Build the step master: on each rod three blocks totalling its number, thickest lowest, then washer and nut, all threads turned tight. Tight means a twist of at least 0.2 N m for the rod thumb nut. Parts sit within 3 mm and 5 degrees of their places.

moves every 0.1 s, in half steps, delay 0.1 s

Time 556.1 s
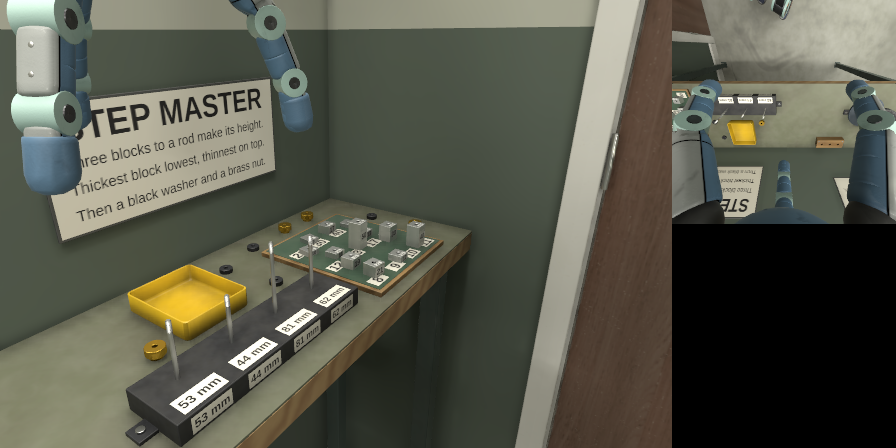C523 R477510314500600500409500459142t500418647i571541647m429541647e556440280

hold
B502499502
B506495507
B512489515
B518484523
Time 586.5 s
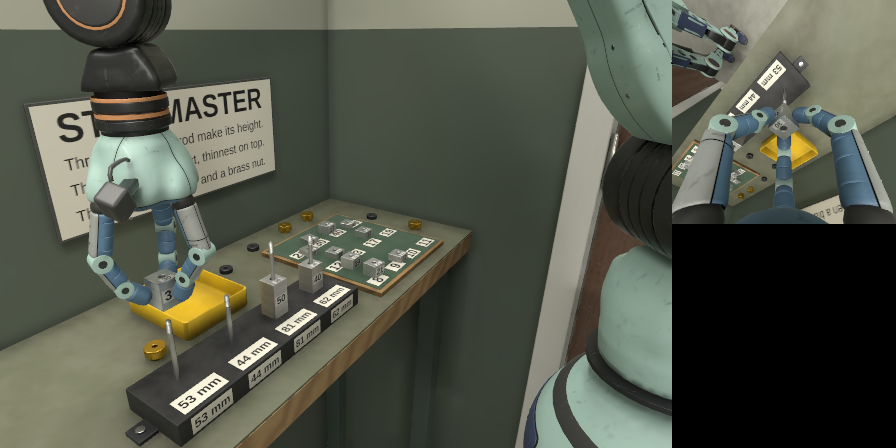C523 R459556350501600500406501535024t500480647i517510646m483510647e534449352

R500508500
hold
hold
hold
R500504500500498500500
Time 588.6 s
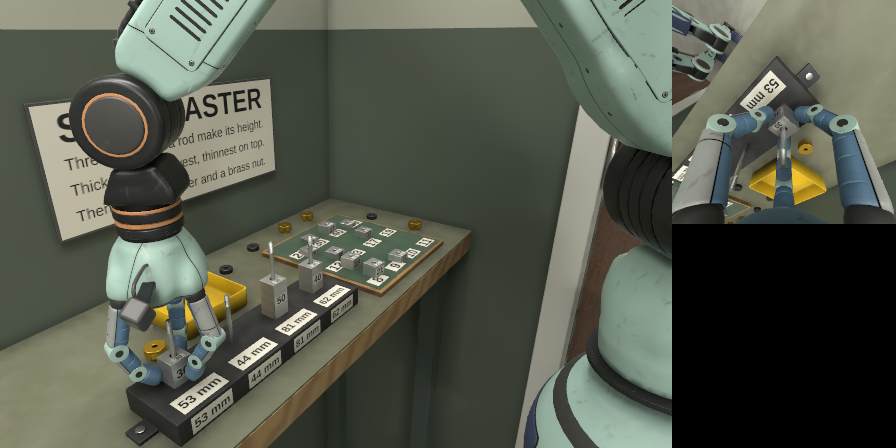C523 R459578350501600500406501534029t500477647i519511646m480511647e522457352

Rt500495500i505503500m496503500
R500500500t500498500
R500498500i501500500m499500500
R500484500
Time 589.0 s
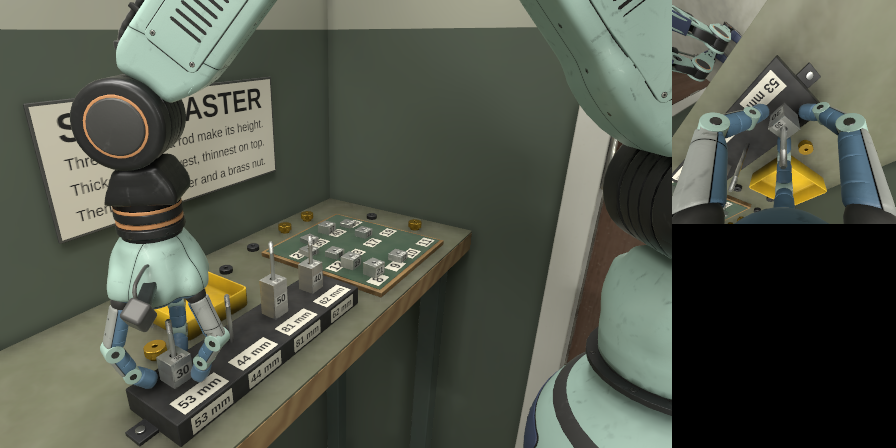C523 R459578350501600500406501534040t500472647i524514646m476514647e522457352

R500466500
R499436498
R500410500t500501499i499500499m502499499
R507406506500502500500t500501500i499500500m501500500
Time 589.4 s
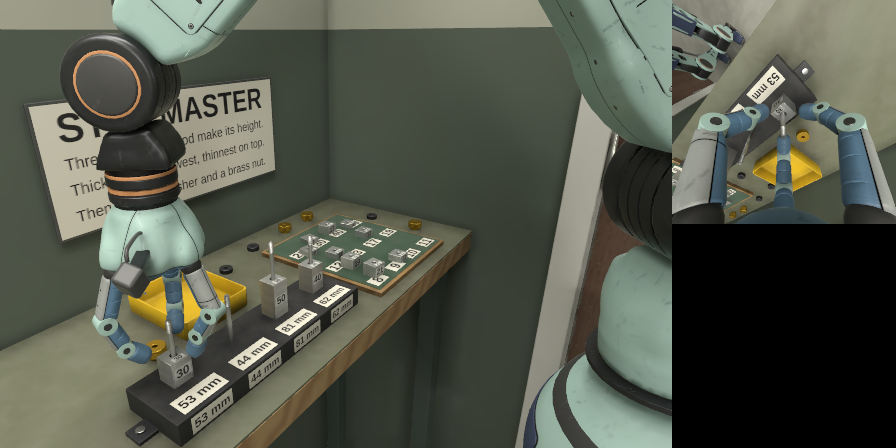C523 R459568350501600500406500534040t500472647i524514646m475514647e526454352

R517418517
R537438542500502500500
R557456566500504500500
R574476583499506498500
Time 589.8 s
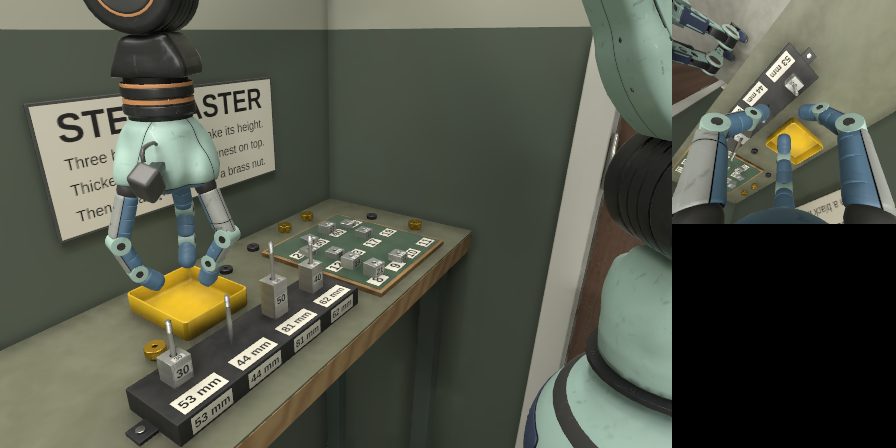C523 R465552356500600500407500536039t500473647i524514646m476514647e538447353

R581492591499506498500
R583504595502506499500
R585512596502506499500
R585514596502506499500
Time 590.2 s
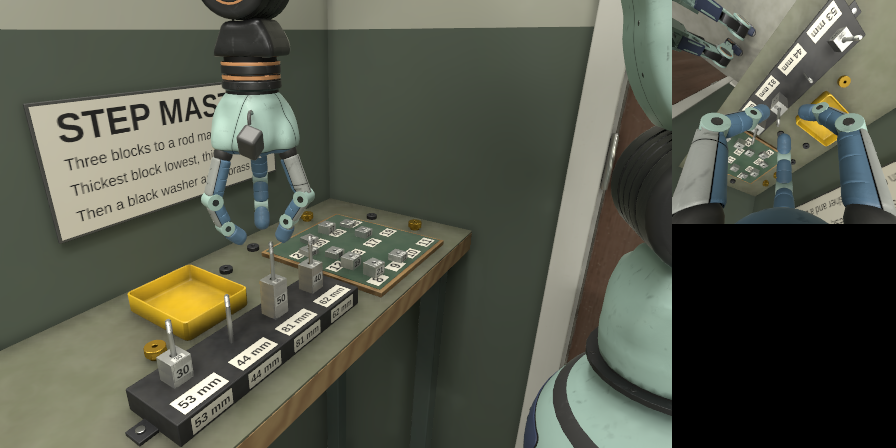C523 R482550376500600499408500540039t500473647i524514646m476514647e552442356

R583514595502506499500
R585518596501506497500
R583524595501506497500
R579536592
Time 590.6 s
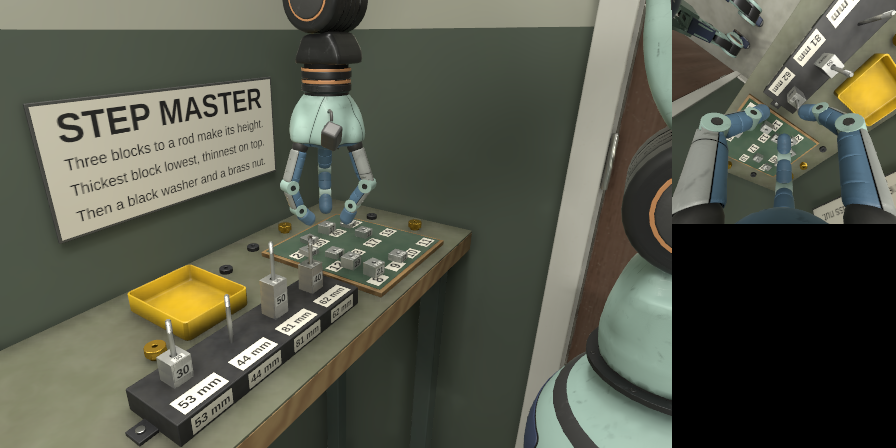C523 R500554397500600499410500544039t500473647i524514646m476514647e559441358

R574548583502504499500
R558560564
R538570543503504497500
R517568523
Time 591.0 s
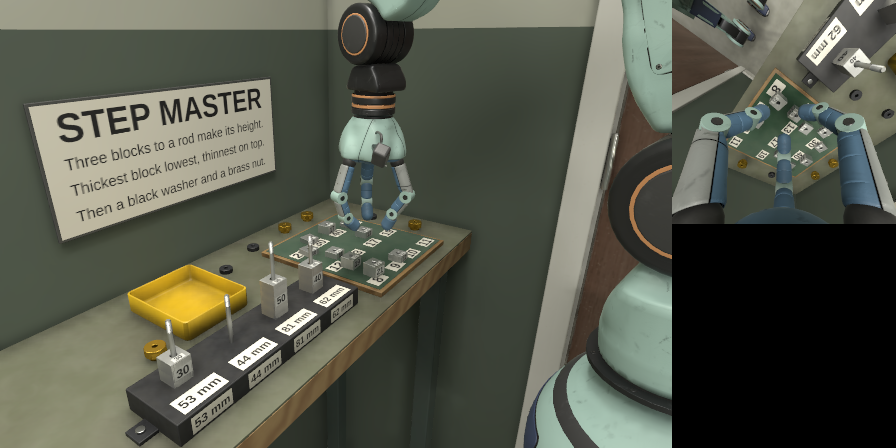C523 R514565412500600499411500546038t500473647i524514646m476514647e557442364

R505556507
R502536499
R500520500
R500510500
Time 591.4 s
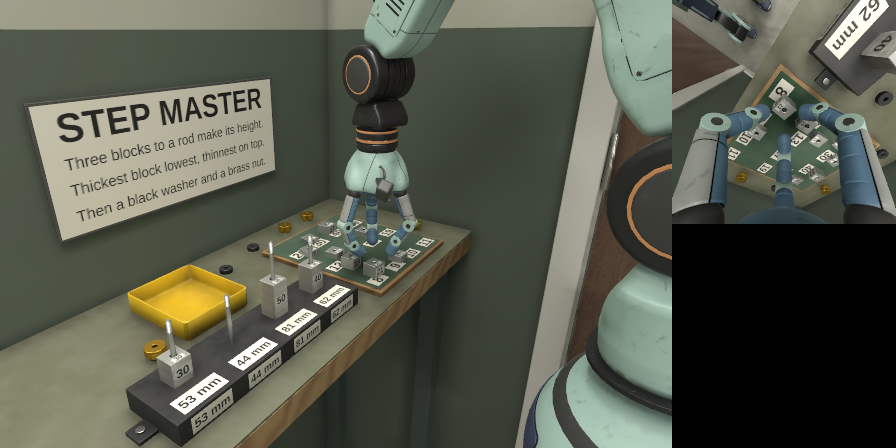C523 R516575414501600500412501547038t500473647i524514646m476514647e551446371

hold
R500502500
hold
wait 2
R500506500
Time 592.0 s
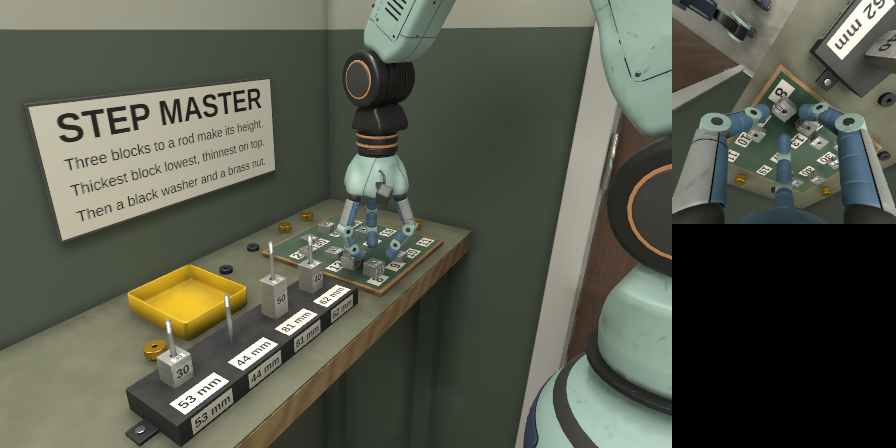C523 R516576414501600500412501547038t500473647i524514646m476514647e550446372

R499516498
R499524498
R500528500
R500524500
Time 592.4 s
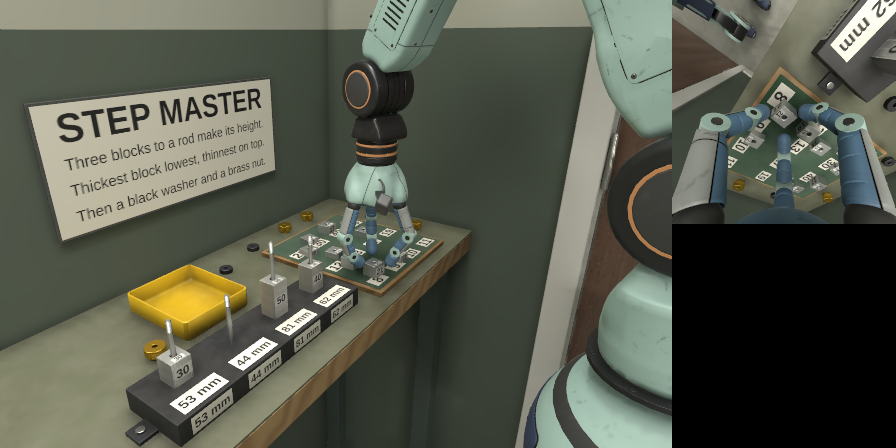C523 R516580414501600500412501547038t500473647i524514646m476514647e549448374

R500516500t500505500i496498500m505497500
R500508500
R500506500t500505500i496497500m505497500
Rt500505500i496497500m505497500
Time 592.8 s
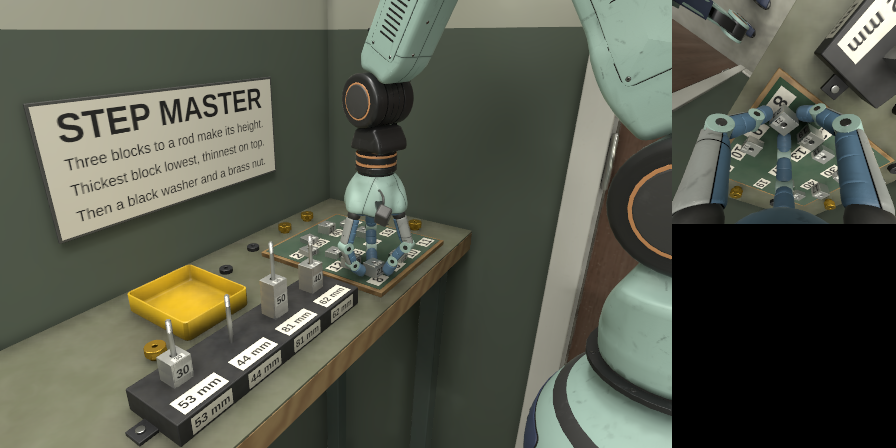C523 R516583414501600500412501547030t500477647i521512646m480512647e547449376

Rt500505500i496497500m505497500
Rt500501500i498499500m501499499
Rt500504498i495498498m506496497
R500500500t500507496i491495495m510494494
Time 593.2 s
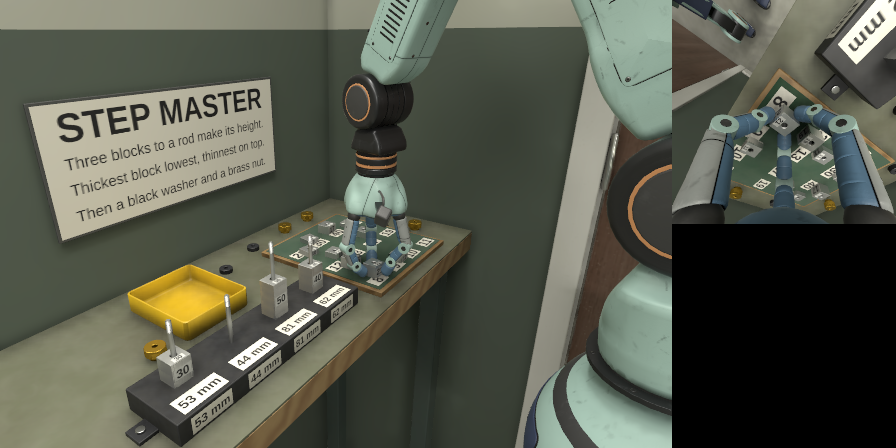C523 R516583414501600500412501547026t500479647i519511647m482511648e547449376

R500494500t500510495i488493494m513492493
R500484500
R499470498
R494456496
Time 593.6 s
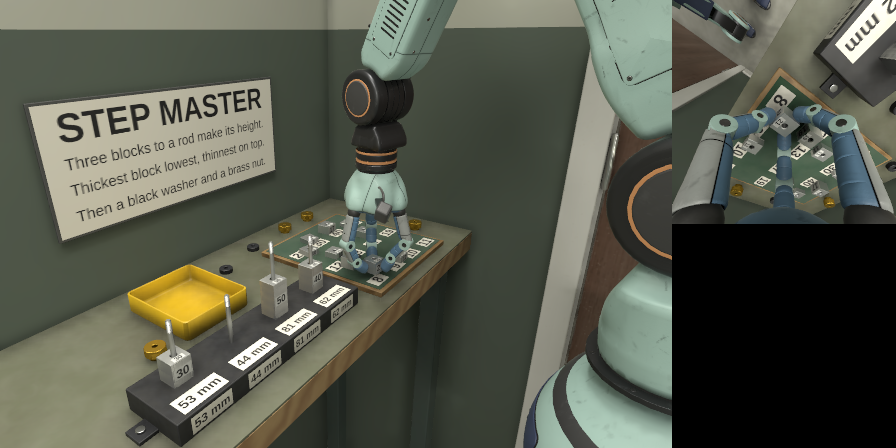C523 R516581414501600500412501547024t500481646i518510646m483510647e547449375

R486444486498498501500i488495495
R476436475498496501500
R460430462500494500500
R445428450500492500500
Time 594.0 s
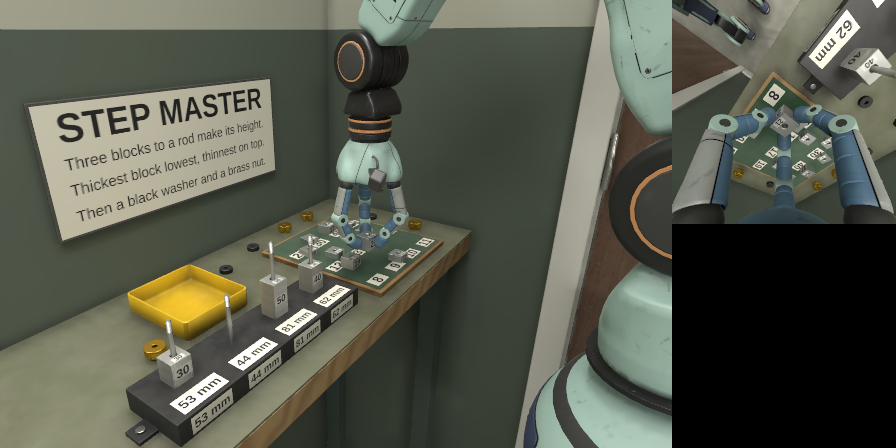C523 R512569410500600499411501545024t500481646i518510646m483510647e553444368

R436434439500492500500
R428438433500492500500
R424444428498492501500
R426450428498492501500
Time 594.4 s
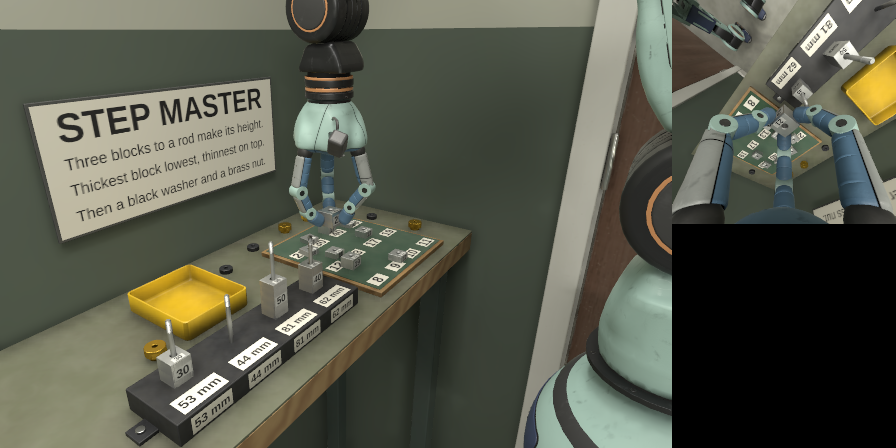C523 R498554396501600501408501540024t500481646i518510646m483510647e557441359

R430464432498492501500
R440482442498494501500
R455504459
R474520476
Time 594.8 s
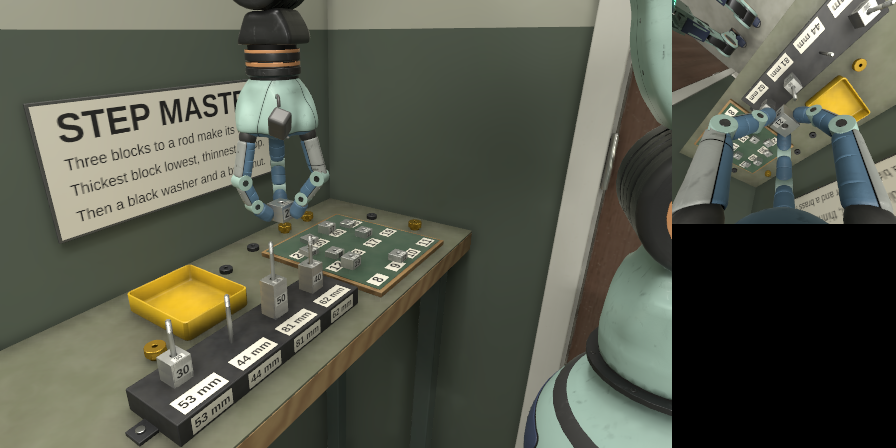C523 R483548383501600500406501535024t500481646i518510646m483510647e554442357

R488520490
R497512497
R500506500
hold
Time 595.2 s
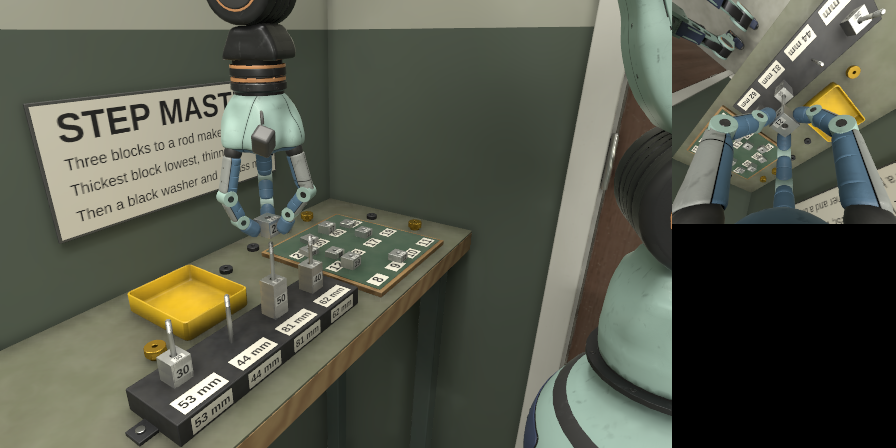C523 R481551380501600500406501535024t500481646i518510646m483510647e551443358

hold
hold
R502504499501502502500
R502508499499504503500
R502510499498504501500
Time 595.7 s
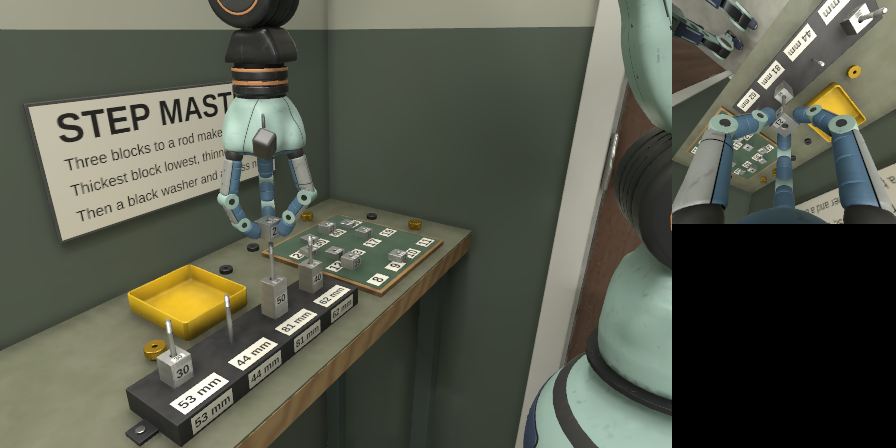C523 R481552380500600500407500536024t500481646i518510646m483510647e551443358

R500512500500502500500
R500514500
R500516500
R500526500
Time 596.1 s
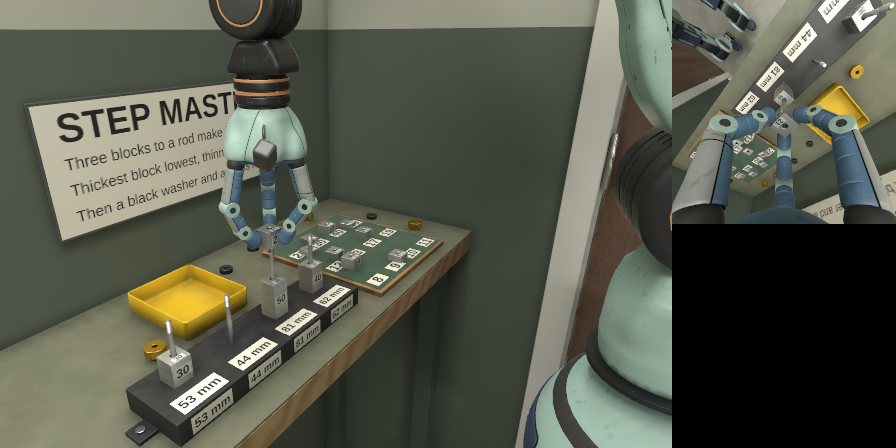C523 R481555380500600500407500538024t500481646i518510646m483510647e550443358

R500538500
R500544500
R500542500
R500528500
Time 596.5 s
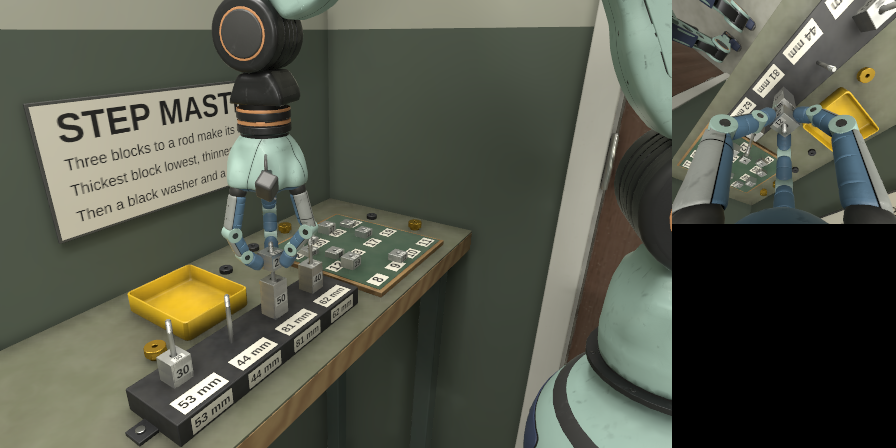C523 R481563380500600500407500537024t500481646i518510646m483510647e546445360

R500516500t500506498i491496496m509495496
R500508500t500502499i497499499m503498499
R500504500t500499500i501501500m499501500
Rt500497500i503502500m497502500
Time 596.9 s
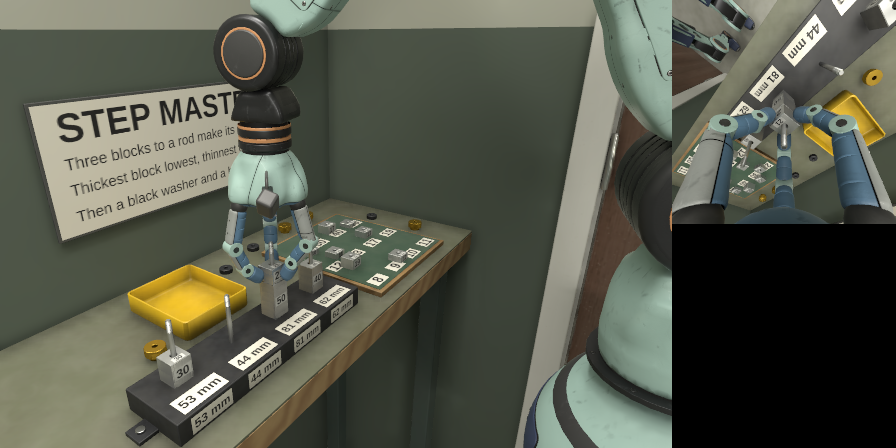C523 R481567380499600500407500537025t500480646i518510646m482511647e543446361

Rt500495500i504502500m496502500
R500502500t500493500i506503500m494503500
Ri504502500m496502500
hold
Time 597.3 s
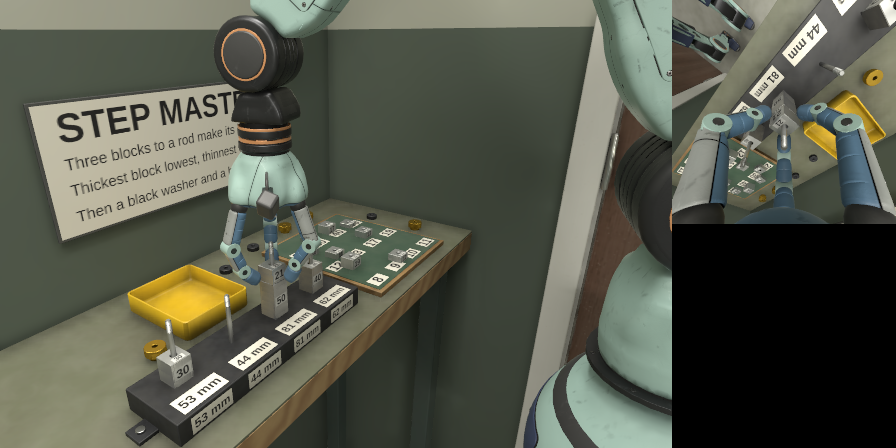C523 R481567380499600500407500537037t500474646i523513646m477513647e543446361

R500498500
R500486500
R500468500
R500440500500496500500
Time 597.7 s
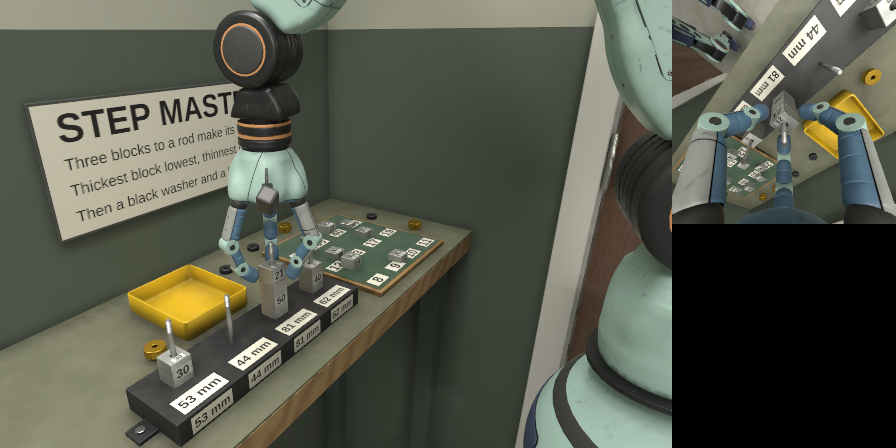C523 R481565380500600500407500537040t500472646i524514646m476514647e543446361

R502418499500488500500i499500500m501499499
R504416505500476500500t500504499i495498498m506497498
R509424514500464500500t500499500i500501500m501500500
R520448535500456500500t500503499i496498499m504498499
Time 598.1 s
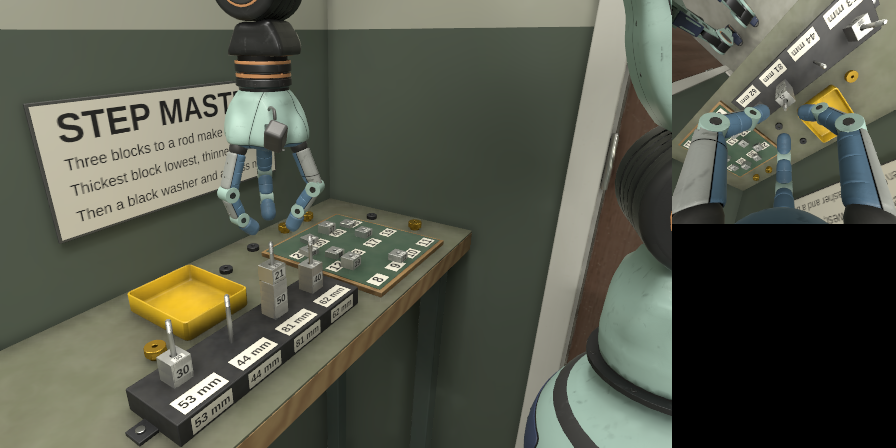C523 R482548381499600500403499525035t500474646i522513646m479512646e552442357

R534474556499450498500t500499501i502501501m498501501
R547502574501434497500i501500501
R555524588502418499500
R559540593502410499500
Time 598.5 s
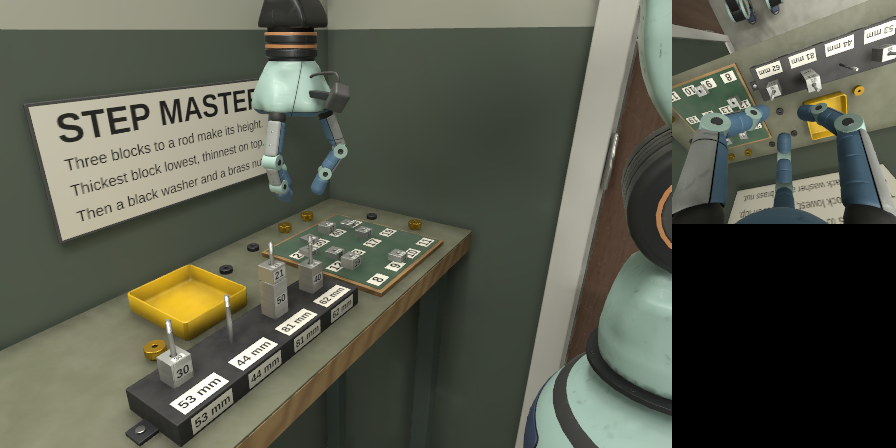C523 R490544394500600499402499480037t500473647i523513646m478513646e557441357

R559550593502406499500
R553564585502410499500
R549576578502414499500
R536584557502430499500
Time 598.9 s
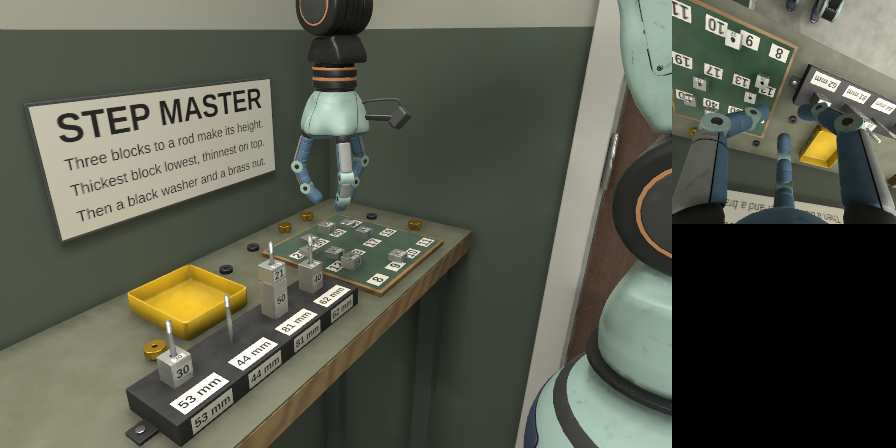C523 R502556413500600498436499423038t500473647i523513647m477513647e554443364

R524588536502446499500
R513576517504466500500
R503556503503482501500
R499534498
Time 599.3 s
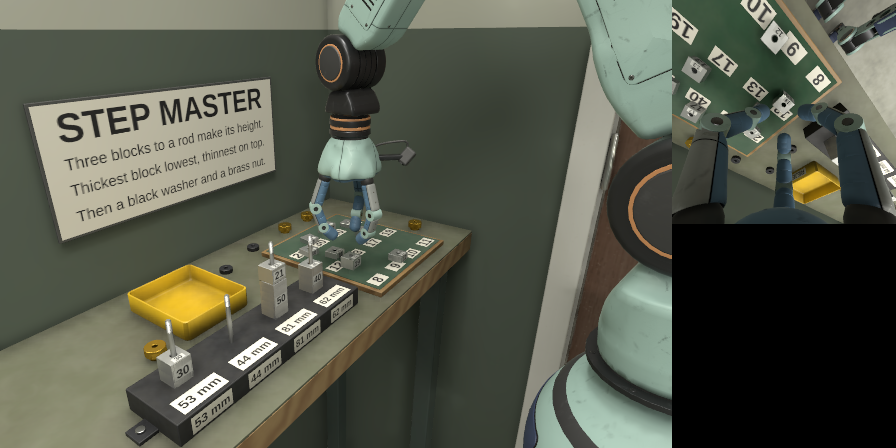C523 R506573420500600499466499406038t500473647i523513647m477513647e547448374

R500518500
R500508500
R500504500
hold
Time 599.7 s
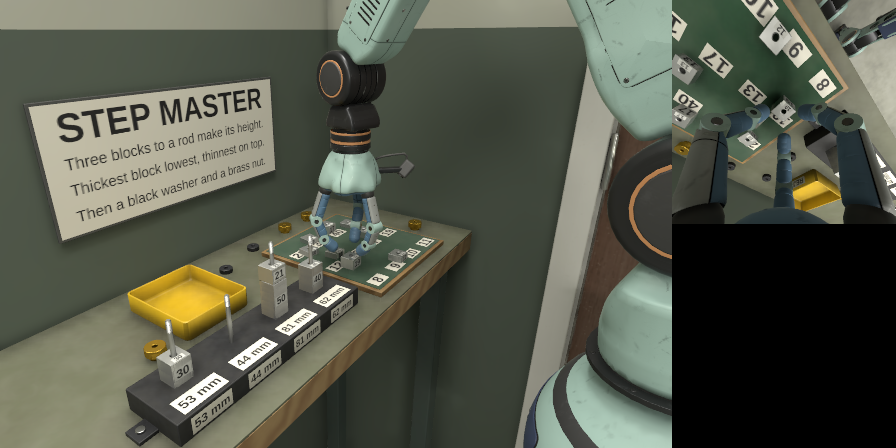C523 R506577420500600499468499405038t500473647i523513647m477513647e545450377

hold
R500506500
R500514500
R500524500
R500528500
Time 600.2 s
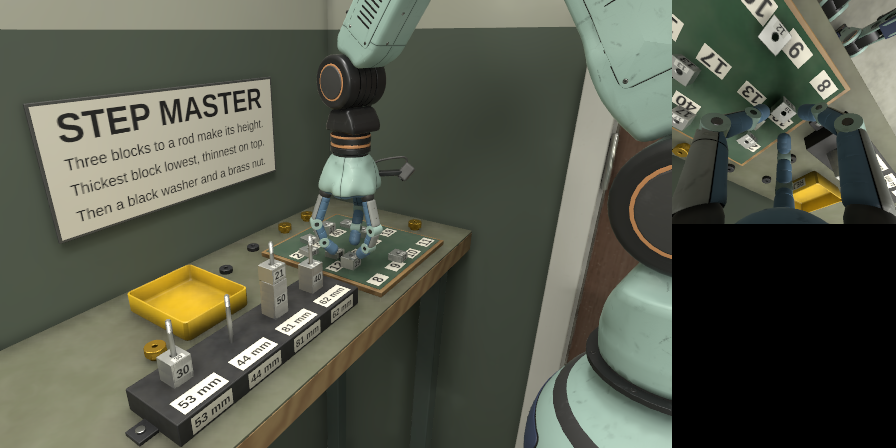C523 R506578420500600499468499405038t500473647i523513647m477513647e544451378

R500522500
R500514500502500499500t500506500i496498500m504497500
R500510500
R500506500t500506500i495497500m504497500
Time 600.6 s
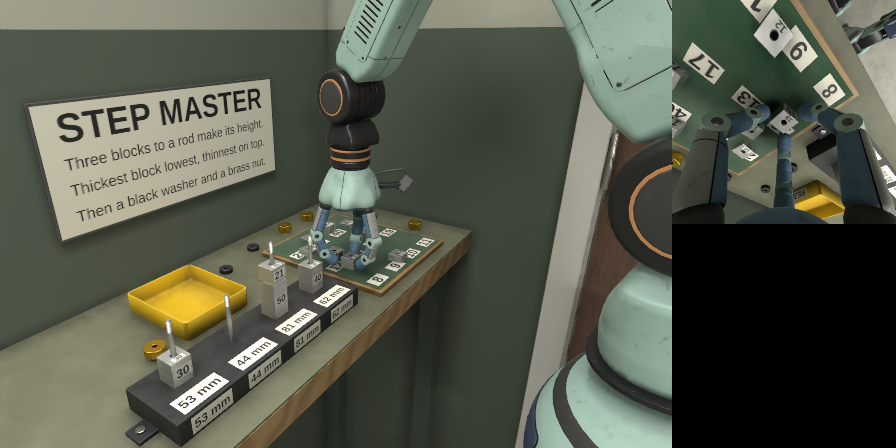C523 R506583420500600500467500405036t500474647i523513647m478513647e542453380

Rt500506500i495497500m505498500
Rt500506500i495497500m505498500
Rt500503498i497498498m503498498
Rt500505497i492495496m508495496
